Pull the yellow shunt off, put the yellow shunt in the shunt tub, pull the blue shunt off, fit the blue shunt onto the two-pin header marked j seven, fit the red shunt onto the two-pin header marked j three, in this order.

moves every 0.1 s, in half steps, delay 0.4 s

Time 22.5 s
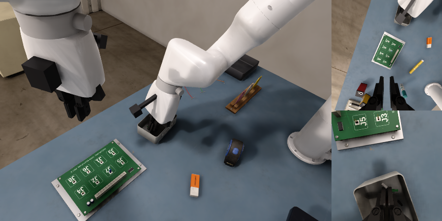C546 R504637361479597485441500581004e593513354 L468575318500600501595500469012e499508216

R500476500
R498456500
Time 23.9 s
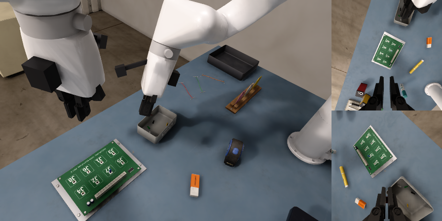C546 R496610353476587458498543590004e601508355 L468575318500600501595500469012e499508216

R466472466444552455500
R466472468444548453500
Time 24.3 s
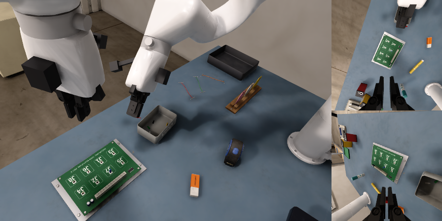C546 R488604346472573438548567557004e595512358 L468575318500600501595500469012e499508216

R467472470443538443500e466528510
R467470470443532441500e466530510
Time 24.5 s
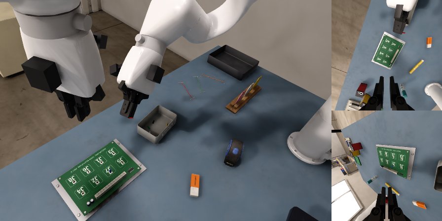C546 R484600341471562427571565527004e592514359 L468575318500600501595500469012e499508216

R466474468443526443500e467532512 L500502500
R468480459454520452500 L500512500
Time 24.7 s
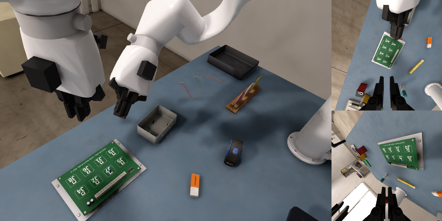C546 R480597338470551419585552502004e589516361 L468575318500600501595500469012e499508216

R472486453468512465500 L500522500
R480492455483506483500 L500524500
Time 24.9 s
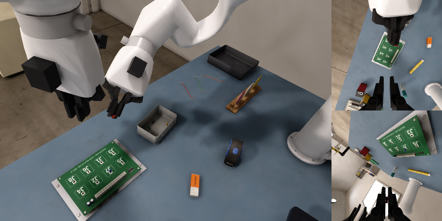C546 R476594335470541414593531483004e585519362 L468575318500600501595500469012e499508216

R488498469494504494500 L500518500
R493500482
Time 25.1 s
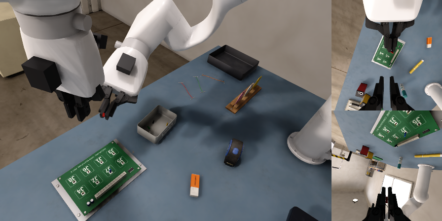C546 R474592332470532410595514473004e582522363 L468575318500600501595501469012e499508216

L500504500
hold
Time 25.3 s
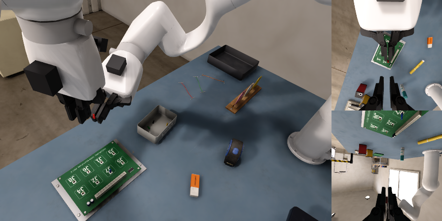C546 R471591326470526408595500469004e581524362 L468578318500600500595500469012e499509216

L500500500
hold
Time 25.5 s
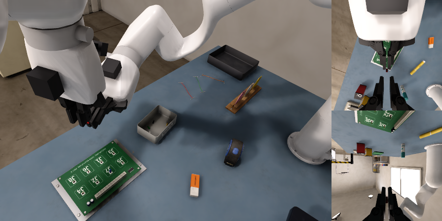C546 R470591324470526408595500468004e580524362 L468580318500600500595500469012e499509216

hold
hold
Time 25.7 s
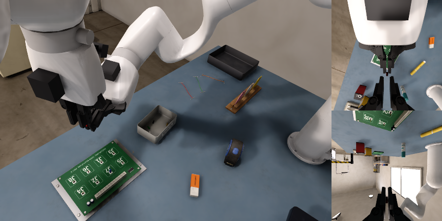C546 R470591324469526408595500468004e580524361 L468580318500600500595500469012e499509216

hold
hold
L500506500
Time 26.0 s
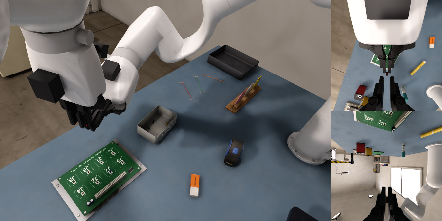C546 R470591324469526408595500468004e580524361 L468580318500600501595500469012e499509216

L500510500
L500516498
L500516500
L500516500
L500508500
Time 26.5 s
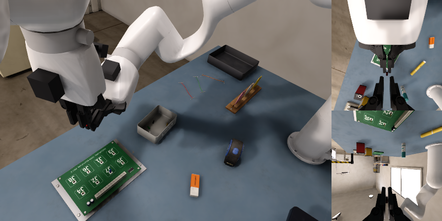C546 R470591324469526408595500468004e580524361 L468581318500600500595500469012e499509216

hold
L500500500
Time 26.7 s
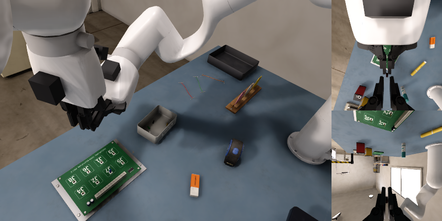C546 R470591324469526408595500468004e580524361 L468582318500600500595500469012e499509216

hold
L500500500498500500488
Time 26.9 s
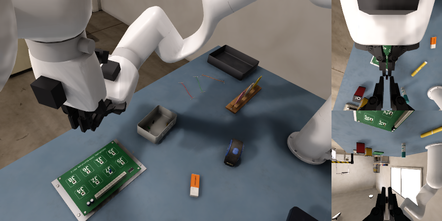C546 R470591324469526408595500468004e580524361 L468583318500600500595500469012e498509216

L500500500
L500500500500500500500
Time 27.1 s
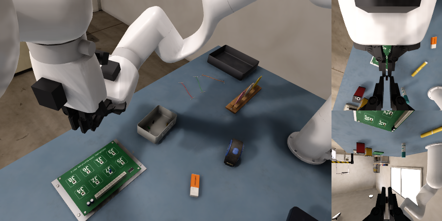C546 R470591324469526408595500468004e580524361 L468583318500600501595500469012e498509216

hold
hold
hold
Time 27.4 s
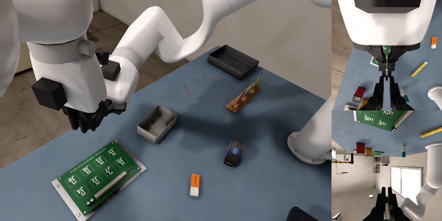C546 R470591324469526408595500468004e580524361 L468583318500600500595500469012e499509217

hold
hold
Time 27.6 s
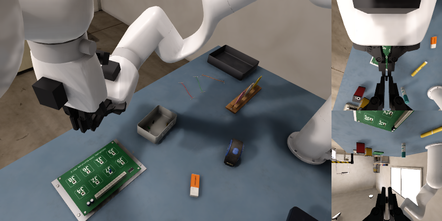C546 R470591324469526408595500468004e580524361 L468583318500600500595500469004e499509216

hold
hold
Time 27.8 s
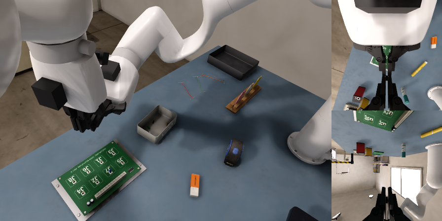C546 R470591324469526408595500468004e580524361 L468583318500600500595500469004e499509216

R500500500500500500516
hold
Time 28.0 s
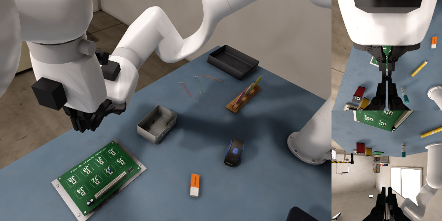C546 R470591324469526408595500468004e580524361 L468583318500600500595500469004e499509216

hold
hold
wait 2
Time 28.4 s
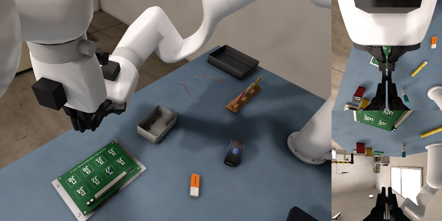C546 R470591324469526408595500468010e580524361 L468584318500600500595500469004e499509216

R504500510
R509504526
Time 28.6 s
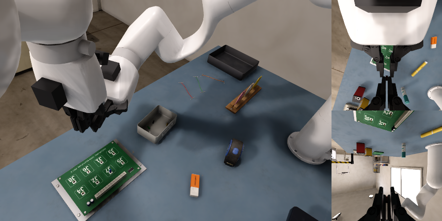C546 R470591324469526408595500468022e580524361 L468584318500600500595500469004e499509216

R510506538500500500500
R512506533
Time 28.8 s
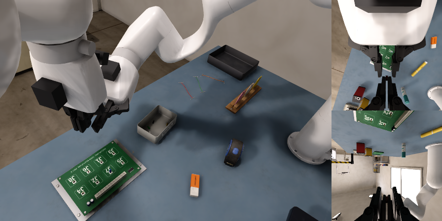C546 R470591324469526408595500468022e580524361 L468584318500600500595500469004e499509216

R509504520
hold
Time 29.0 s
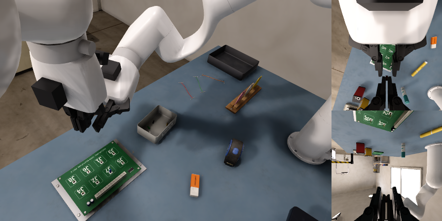C546 R471591326469526408595500468022e581524362 L468584318500600500595500469004e499509216

hold
hold
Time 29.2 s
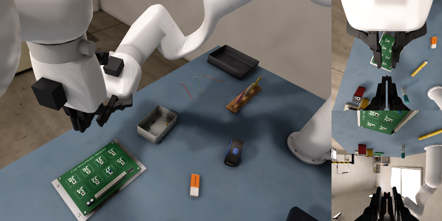C546 R472591330469526408595500468022e581524363 L468583318500600500595500469004e499509216

hold
R505492520 L502510506500516500500
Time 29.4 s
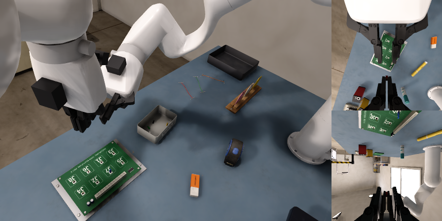C546 R472592331469526408595500468022e581524364 L468584318500600500595500469004e499509216

R514482543 L505522512500536500500e472514505
R522470577 L507540520500560500500
R528464591 L507550526500578500500
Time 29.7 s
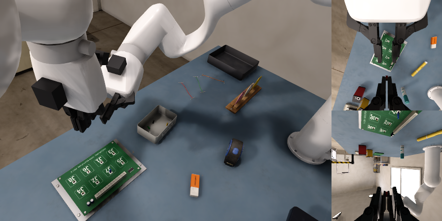C546 R472592331470526408595500468022e581524364 L468584318500600500595500469004e499509216

R533460601 L511558529500588500500
R533456599 L509558530502590500500
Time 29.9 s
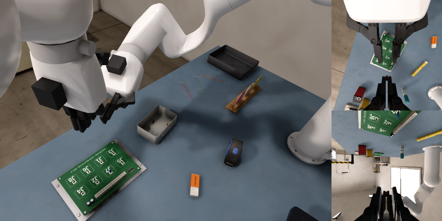C546 R473591333470526408595500469022e582523365 L468585319500600500592500461004e496510217

R528464587 L509558528502590500500
R523470573 L509558530500590500500
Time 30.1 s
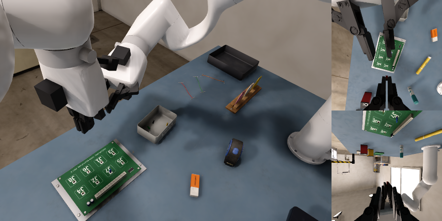C546 R477587344469526408595500468022e584522368 L469591322500600500576499434004e491513219

R517478553 L512556531500590502500
R510486534 L509556530502590502500
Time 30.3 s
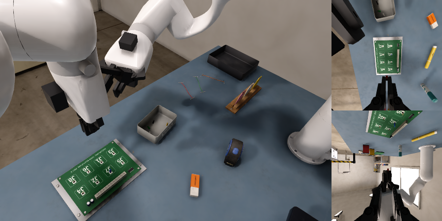C546 R479583352469526409595500468022e587521371 L470595324500600500557499418004e485517221

R505494514 L509558530502592500500
L509558528500588500500
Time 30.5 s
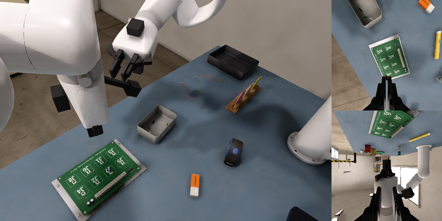C546 R483579362469526408595500468022e588520373 L471603328501600500519499402004e480521224

L509560526500578500500
L507562520502564502500
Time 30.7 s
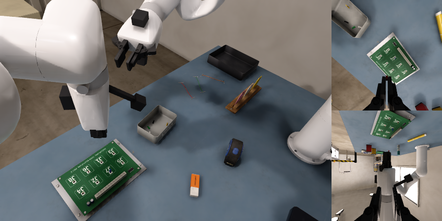C546 R484577366469526408595500468022e588521375 L472609331500600500487500401004e476526226

L505560512502538502500
L504552506502516500500
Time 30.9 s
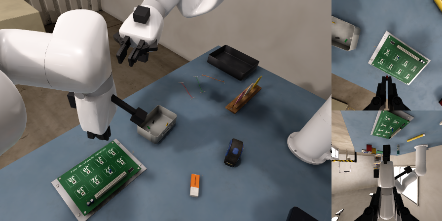C546 R484577367469526408595500468022e588521375 L473613333501600500463500407004e472531230

L500538502
L498526498500500500500
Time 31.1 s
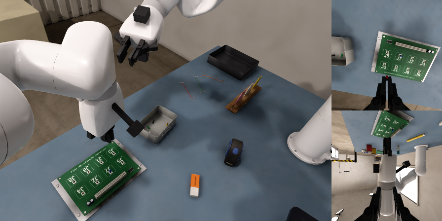C546 R484577367469526408595500468022e588521375 L474620336500600499440500420004e469536233

L502510500
L502502500
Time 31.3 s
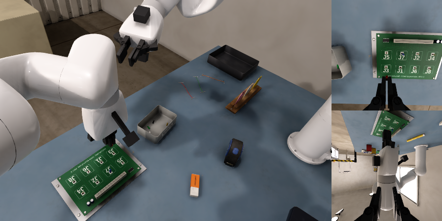C546 R484577367469526408595500468022e588521375 L474627337500600500430500428004e468538234

hold
hold
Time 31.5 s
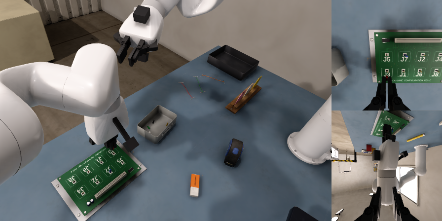C546 R484577367470526408595500468022e588521375 L474630337500600500430500428004e467540234

L498500500
hold
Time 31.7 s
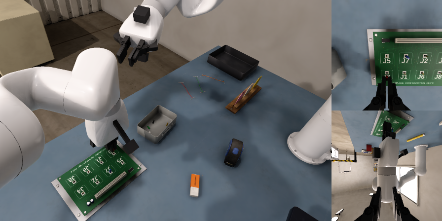C546 R484577367470526408595500468022e588521375 L475631337500600500430500428004e467540235

hold
hold
hold
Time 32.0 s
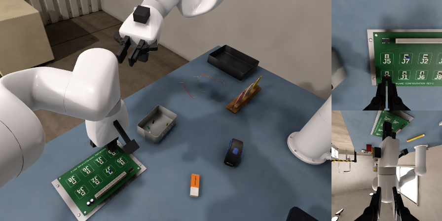C546 R484577367470526408595500468022e588521375 L474631337500600500430500428004e467540235

L500502500
L500504500
L500506500
L500506500
L500508500
L500510500
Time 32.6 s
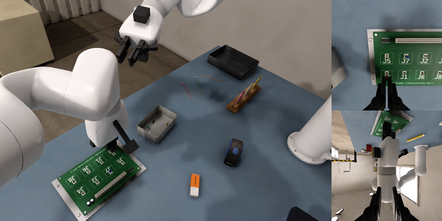C546 R484577367470526408595500468022e588521375 L474631337500600500430500428004e467540235

L500508500
hold
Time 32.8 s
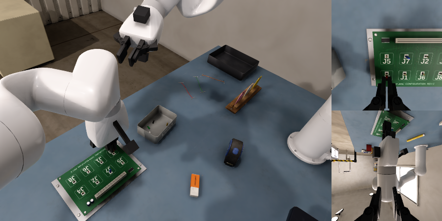C546 R484577367470526408595500468022e588521375 L474632337500600500430500428004e467540235

hold
L500508498
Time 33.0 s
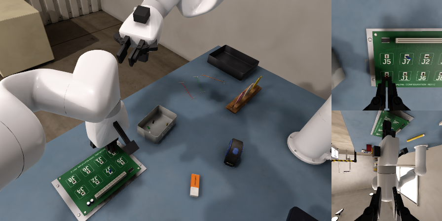C546 R484577367470526408595500468022e588521375 L474632337500600500430500428004e467540235

L500512498
hold
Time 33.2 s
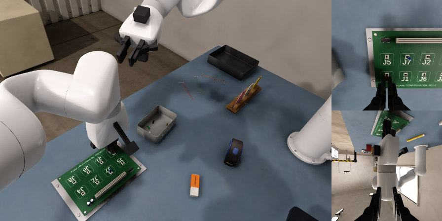C546 R484577367470526408595500468022e588521375 L474633337500600500430500428004e467540235

L500508500
hold
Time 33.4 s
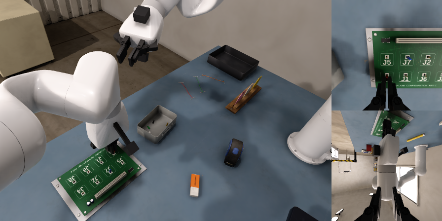C546 R484577367470526408595500468022e588521375 L474633337500600500430500428004e467541235

hold
L500506500
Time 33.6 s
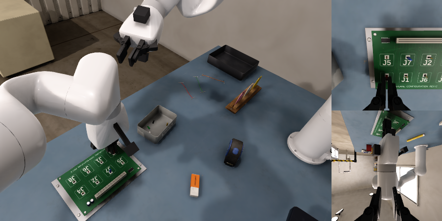C546 R484577367470526408595500468022e588521375 L474633337500600500430500428004e467541235

L500502500
L500500500
hold
L500498500
hold
hold
L500502500
L500506500500500500510
L500506500500500500506
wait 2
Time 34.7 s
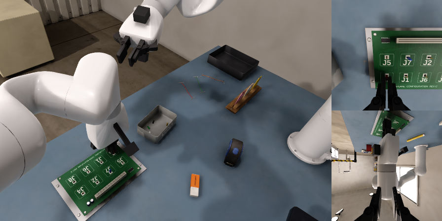C546 R484577367470526408595500468022e588521375 L474633337500600500430500428004e467541235

L500496500
L500484500
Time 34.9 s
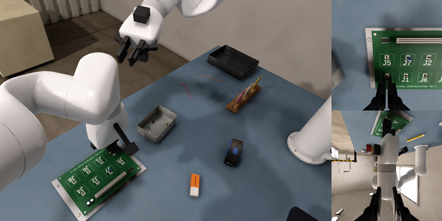C546 R484577367470526408595500468022e588521375 L474634337500600500430500428010e467541235

L500474500
L500478502
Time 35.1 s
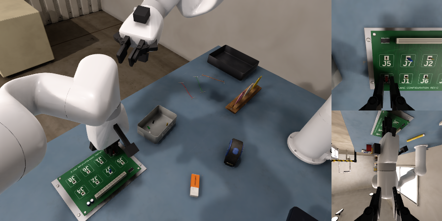C546 R484577367470526408595500468022e588521375 L474634337500600500430500428012e467541235

hold
hold
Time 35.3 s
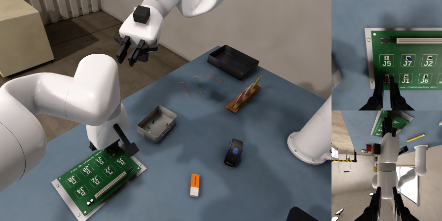C546 R484577367470526408595500468022e588521375 L474633337500600500430500428012e467541235

hold
L500488500
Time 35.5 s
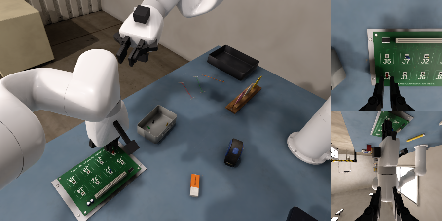C546 R484577367470526408595500468022e588521375 L474630337500600500430500428012e467540235

L500472500
L500448500
L502438500
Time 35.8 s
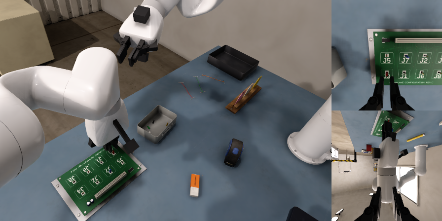C546 R484577367470526408595500468022e588521375 L474630337500600500430500428012e467540235

L500438500
L500450500
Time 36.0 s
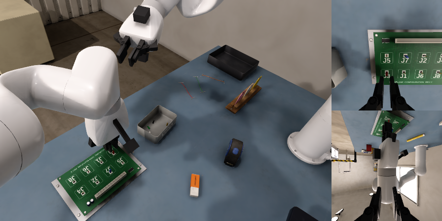C546 R484577367470526408595500468022e588521375 L474626337500600500430500428012e468538234

L500466500
L498478500
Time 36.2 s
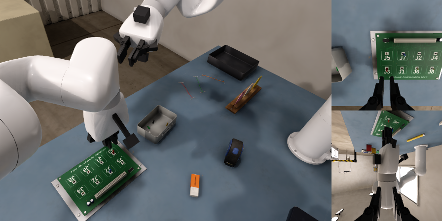C546 R484577367470526408595500468022e588521375 L474621337500600501430500428012e469536233

L498490498
hold
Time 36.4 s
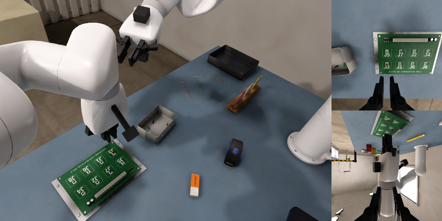C546 R484577367470526408595500468022e588521375 L475615337500600501430500428012e470534232

hold
hold
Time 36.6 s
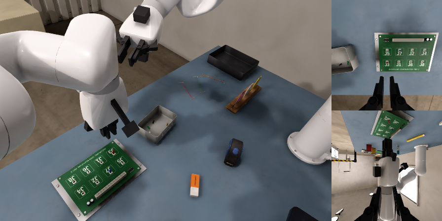C546 R484577367470526408595500468022e588521375 L474613337500600500430500428012e471533232

hold
hold
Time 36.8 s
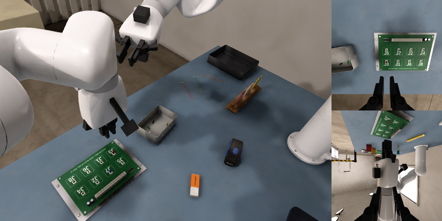C546 R484577367470526408595500468022e588521375 L474612337500600500430500428012e471533231

hold
hold
